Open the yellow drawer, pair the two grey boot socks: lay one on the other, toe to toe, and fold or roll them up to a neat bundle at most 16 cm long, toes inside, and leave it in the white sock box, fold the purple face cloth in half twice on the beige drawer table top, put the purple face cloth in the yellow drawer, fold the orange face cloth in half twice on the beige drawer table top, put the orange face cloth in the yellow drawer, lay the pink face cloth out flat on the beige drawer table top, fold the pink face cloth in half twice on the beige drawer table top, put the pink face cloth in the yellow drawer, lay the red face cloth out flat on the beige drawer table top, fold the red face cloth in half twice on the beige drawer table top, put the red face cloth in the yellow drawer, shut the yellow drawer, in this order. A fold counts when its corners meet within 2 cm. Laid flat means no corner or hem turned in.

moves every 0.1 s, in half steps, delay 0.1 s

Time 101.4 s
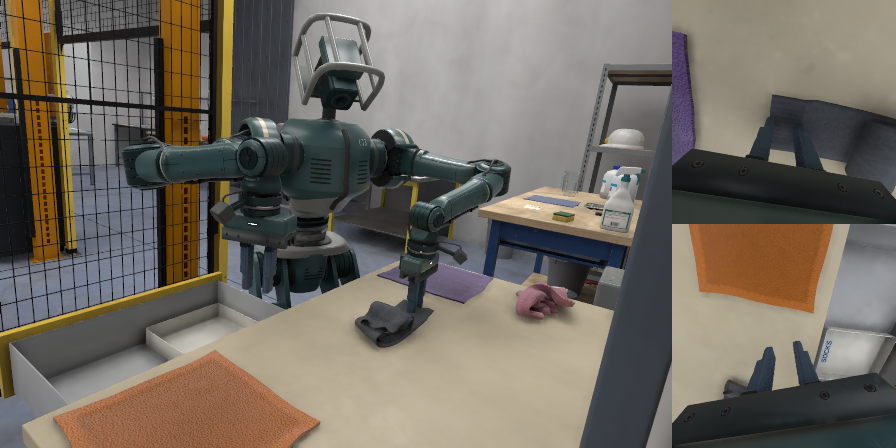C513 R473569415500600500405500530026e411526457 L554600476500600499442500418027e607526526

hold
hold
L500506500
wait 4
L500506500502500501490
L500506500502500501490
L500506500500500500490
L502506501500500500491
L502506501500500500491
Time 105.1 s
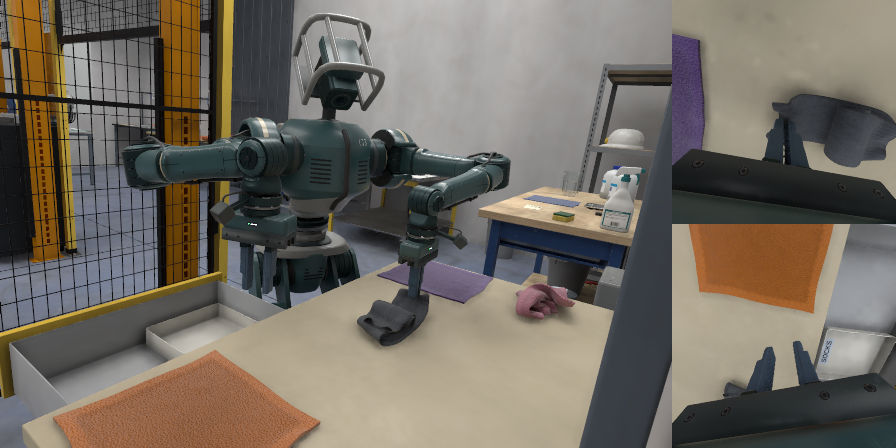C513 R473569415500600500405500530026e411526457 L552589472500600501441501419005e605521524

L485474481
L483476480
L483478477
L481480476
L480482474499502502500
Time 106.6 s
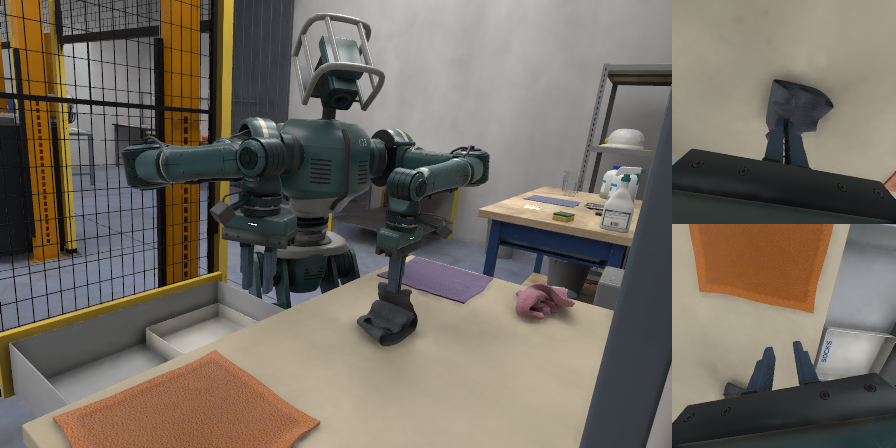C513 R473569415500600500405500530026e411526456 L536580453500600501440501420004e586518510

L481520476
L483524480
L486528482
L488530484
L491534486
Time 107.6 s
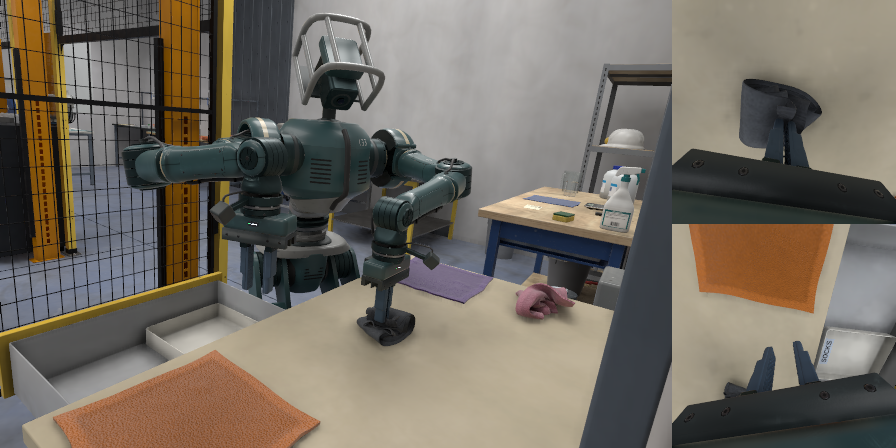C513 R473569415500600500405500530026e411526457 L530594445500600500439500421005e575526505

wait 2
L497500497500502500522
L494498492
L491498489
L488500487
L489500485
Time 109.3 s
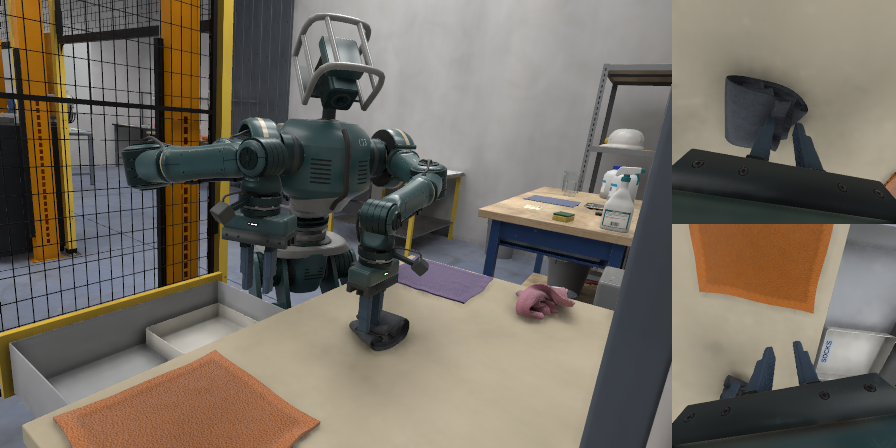C513 R473569415500600500405500530026e411526457 L523593436500600500439500421027e559528501

L500480500
L502480501
L502480501
L502480501
L500482500502500501500
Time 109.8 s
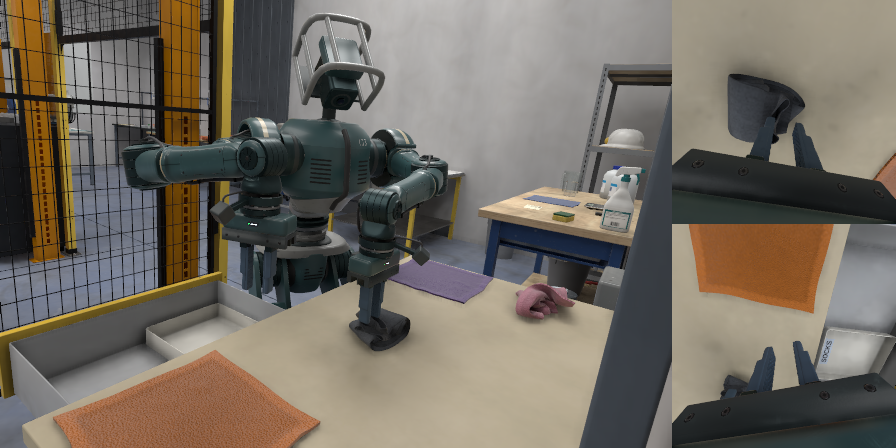C513 R473569415500600500405500530026e411526457 L523588436500600500439500421027e559525501

L500486500
L499488502
hold
hold
hold
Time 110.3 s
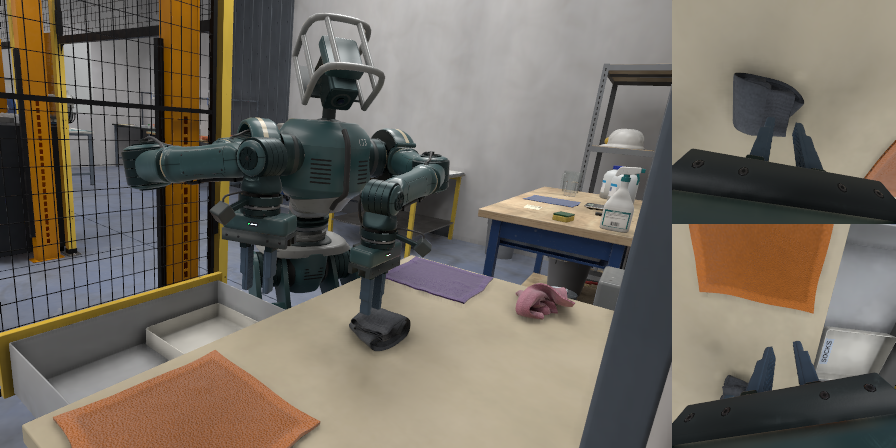C513 R473569415500600500405500530026e411526457 L523584436500600501439500421027e560523501

R502500501500500500540 L512494513500500500507
R506500502500502500540 L526488531
R510500504500504500540 L543478548
R512500505500504500540 L552474559
R512500505500504500540 L557470566500498500500
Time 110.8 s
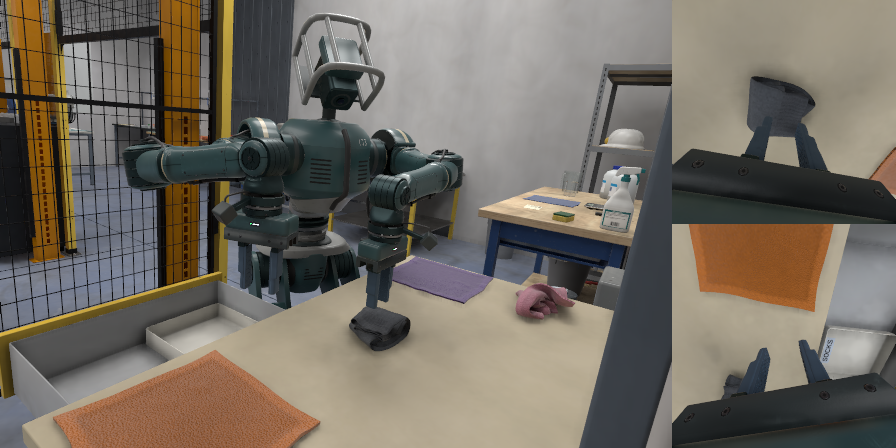C513 R474569415500600500405500532046e412526456 L528582442500600500439500421034e571521503

R513500506500504500540 L557472569
R519500509501506498540 L557474569500500500500
R528502511501506498537 L558478570
R542504519500508500500 L561484570e573478556
R556506528500512500500 L561488570e569482561
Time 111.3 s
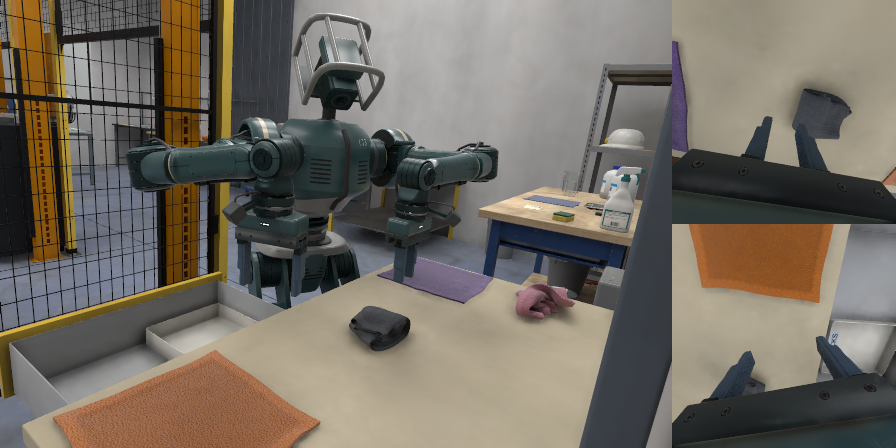C513 R478569417500600501407500536091e415527455 L543575460500600499439499421034e595516515

R562508533500512500500 L560492571
R564508533500512500500 L558494570
R564508533498512499500 L561494570
R563508531498512499500 L561492570
R563508531500512500500 L560492571
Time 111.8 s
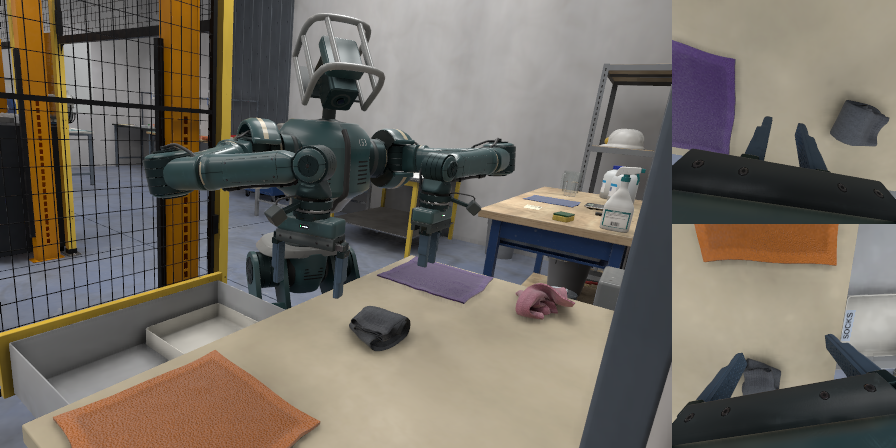C513 R496572426500600500412500547110e427529450 L561572480500600499439499421034e615513537

R563508531500512500500 L558492570
R562514533500510500500 L561494570
R562522533501510498500 L561496570
R560528534501508498500 L561498570
R560532534500506500500 L560496569e520502595
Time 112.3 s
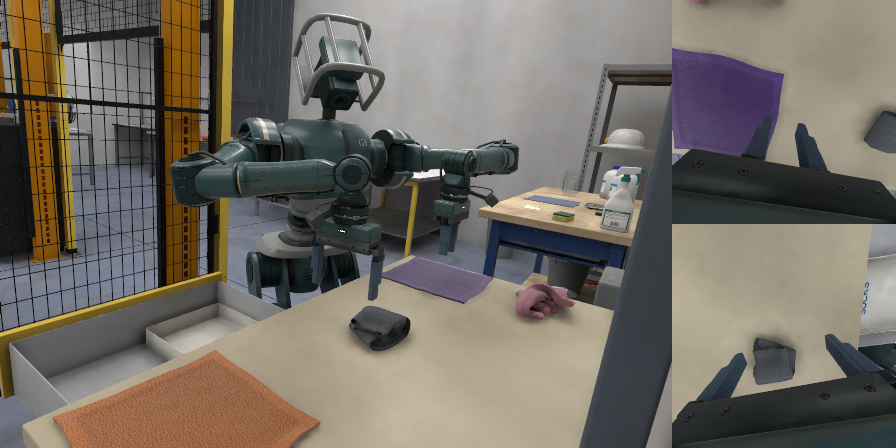C513 R511575434500600500417500555110e438531448 L576570497500600499439499421034e624514556

R560532534500506500500 L561496567e513500597
R559530533500508500500 L559498566
R547526525500506500500 L547498555
R534520519500504500500 L534498540
R516510509 L518498519
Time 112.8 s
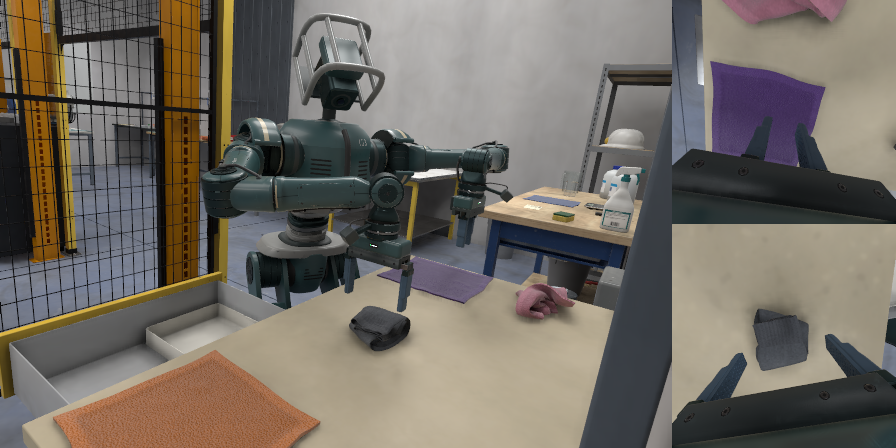C513 R527583443500600500420500560110e452535448 L591570515500600499439499421034e627516582

R506502502 L506500505
hold
L500500500
R500500500
R502506501
R503512503
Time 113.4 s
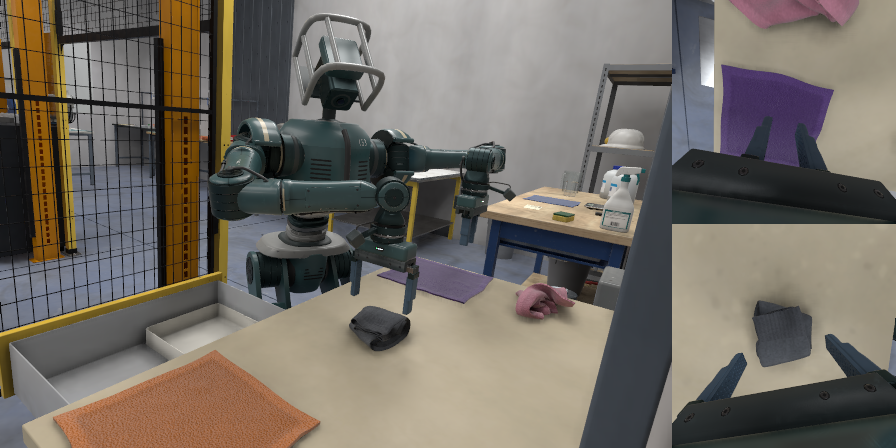C513 R529584444500600500421500561110e454536449 L594569517500600500439500421034e627517585

R503520505
R503528505498500499500
R503530505
R503530503
R503530503
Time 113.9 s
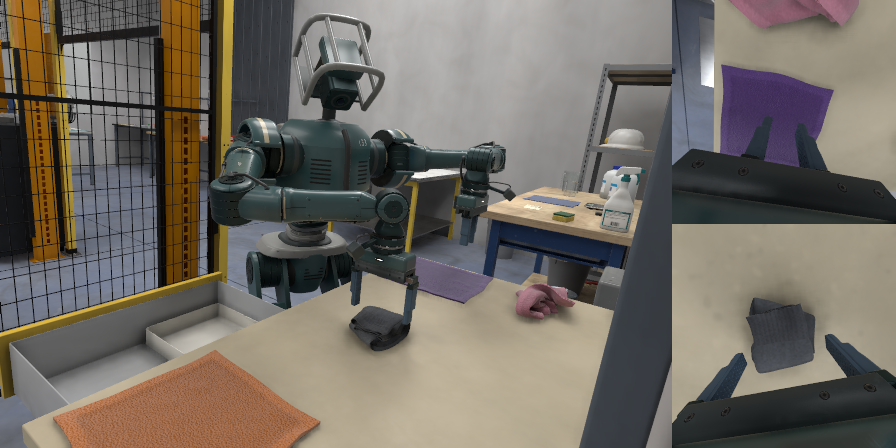C513 R530591445500600499421501561110e455538449 L594569517500600500439500421034e627517585

R502532501
R500530500
R500528500
R502524501
R500518500
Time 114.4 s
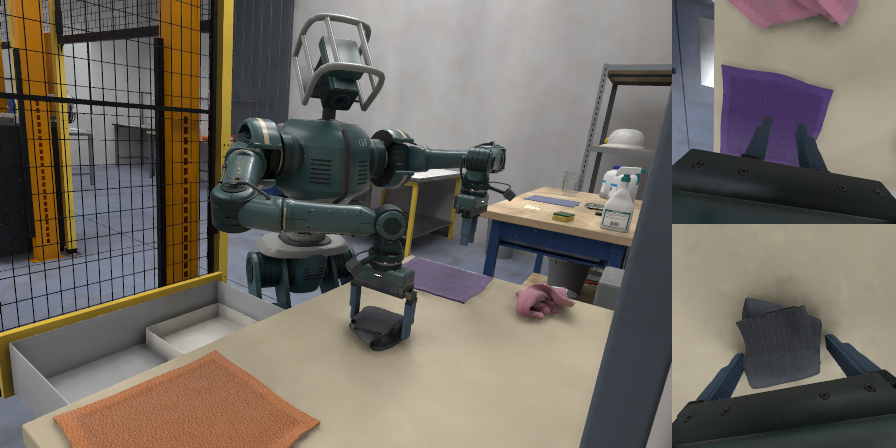C513 R530599446500600499421501561110e455542450 L594569517500600500439500421034e627517585

R500508500
hold
hold
R500500500501500498465
hold
hold
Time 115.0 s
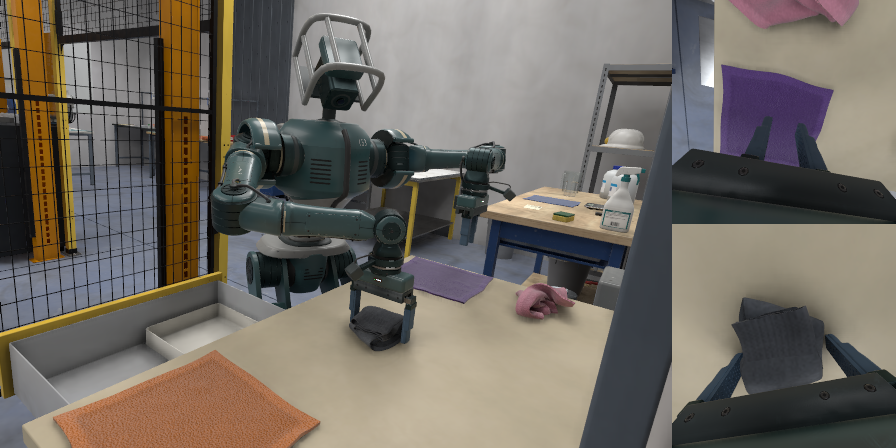C513 R530600446501600500421501561109e455543450 L594569517500600500439500421034e627517585

hold
hold
hold
hold
hold
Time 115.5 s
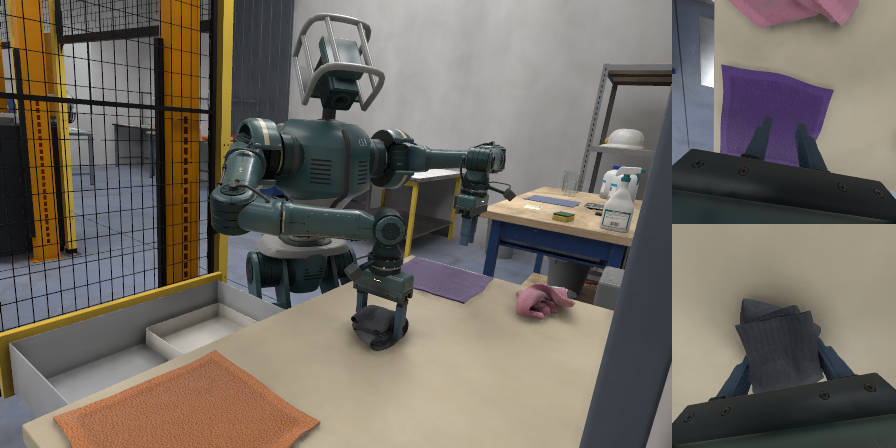C513 R530600446501600500421501561075e455543450 L594569517500600500439500421034e627517585

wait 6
R500500500500500500490
R500500500500500500490
R500500500500500500490
R500500500500500500490
hold
hold
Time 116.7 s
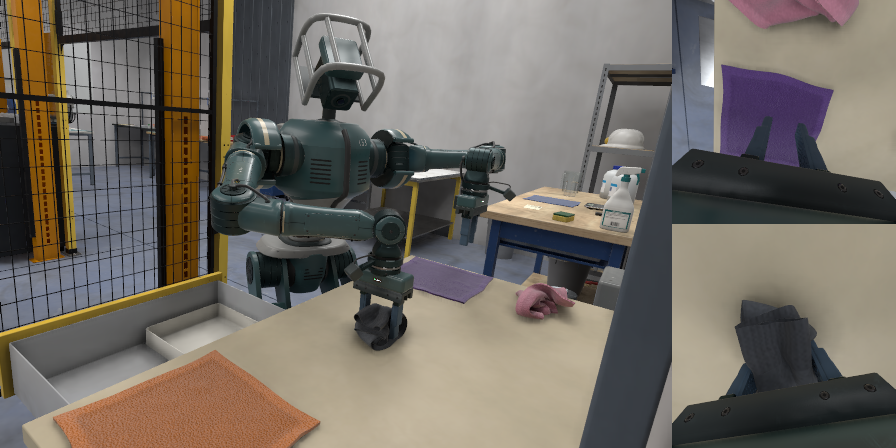C513 R530600446501600500421501561055e455543450 L594569517500600500439500421034e627517585

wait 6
R500496500
R500490500
R500482500
R500478500499500502500
R498478499
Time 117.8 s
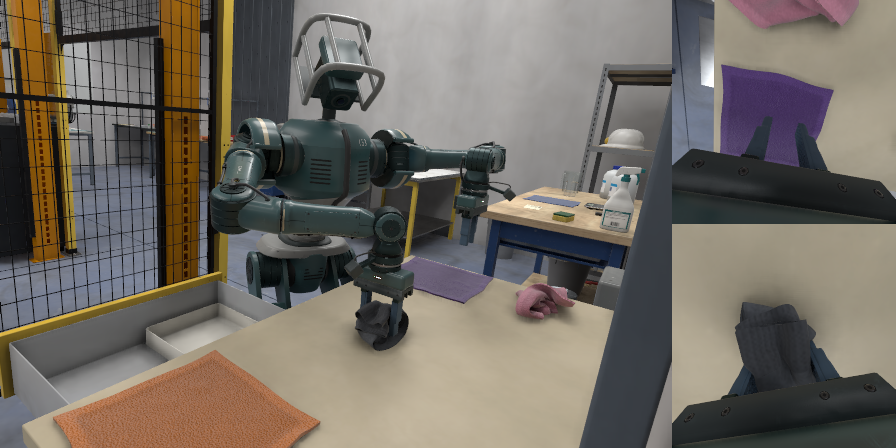C513 R530598446501600500421501561055e455542450 L594569517500600500439500421034e627517585

R499478502502498501500
R499476502
R499478502
R498482499
R500486500
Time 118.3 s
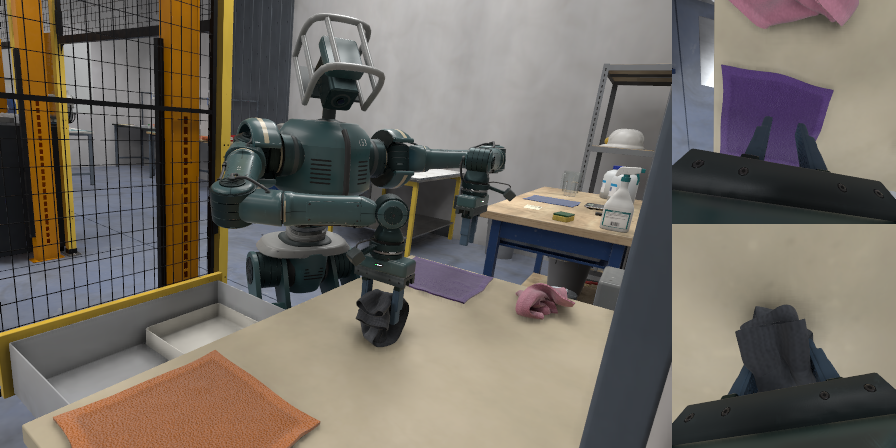C513 R530592446500600500420500560055e455539449 L594569517500600500439500421034e627517585

hold
hold
hold
hold
R500504500
R500510500
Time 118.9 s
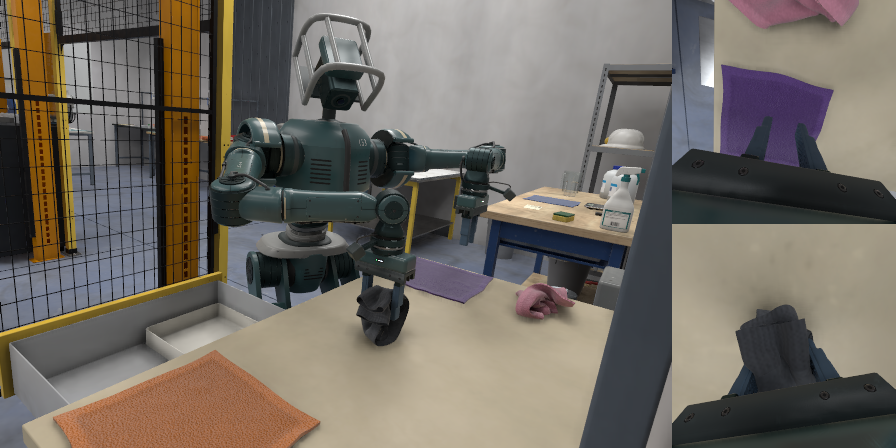C513 R530591446500600500420500560055e455539449 L594569517500600500439500421034e627517585

R498516499499502502500
R498522499
R500524500
R500522500
R500522500
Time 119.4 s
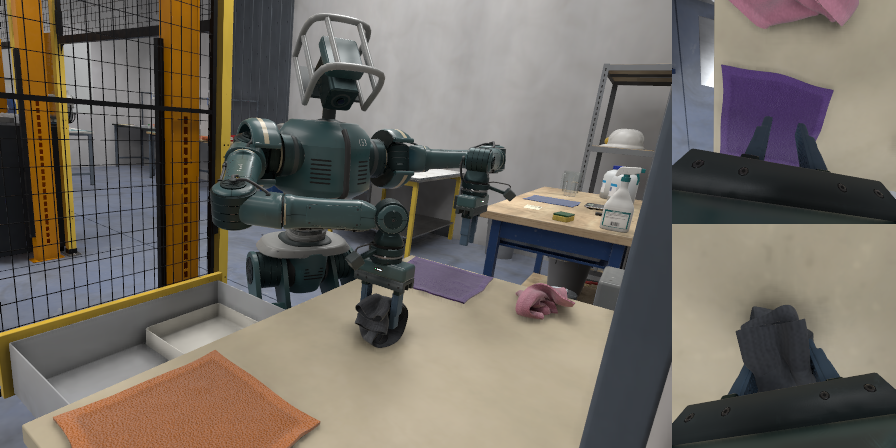C513 R530596446500600500421500561055e455540450 L594569517500600500439500421034e627517585

R500522500
R501518498
R501512498
R500506500
hold
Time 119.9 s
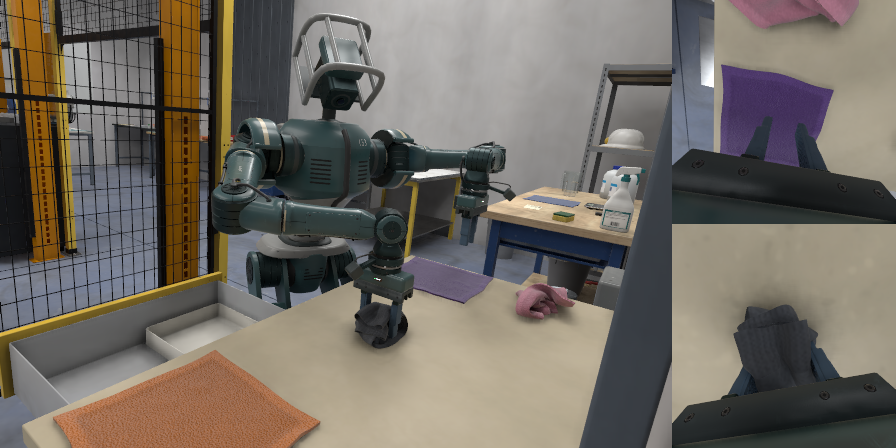C513 R530600445500600500421500561055e455543450 L594569517500600500439500421034e627517585

hold
R500500500500500500497
hold
R500500500500500500497
hold
R500500500500500500497
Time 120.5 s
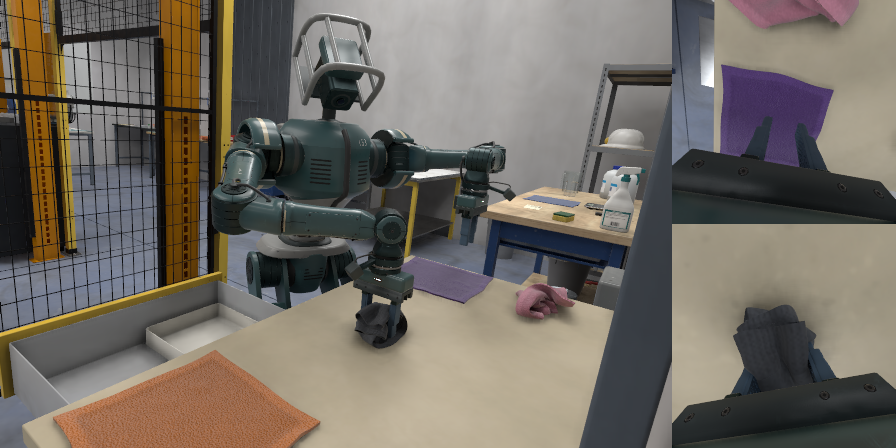C513 R530600446500600500421500561050e455543450 L594569517500600500439500421034e627517585

hold
R500500500500500500497
hold
R500500500500500500497
hold
